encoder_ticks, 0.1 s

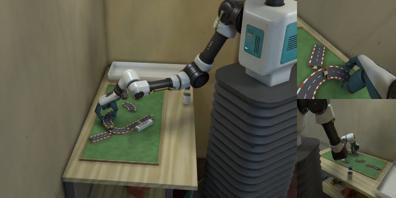R joints 14 18 85 -3 -62 33, 516 -401 723, 3 -1 -100, 86 -51 3, 32, tips 15 23 124, 23 70 125, 6 70 125, -10 42 56, -22 41 51. Torso joints 313. Base. Camera 1021 837 1636, -43 -74 -52, -86 50 1
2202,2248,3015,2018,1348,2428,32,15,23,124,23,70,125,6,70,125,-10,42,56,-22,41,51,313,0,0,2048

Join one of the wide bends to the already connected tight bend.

2205,2242,3006,2007,1349,2429,17,16,40,120,23,63,124,6,62,122,-10,42,56,-21,41,52,313,0,0,2048
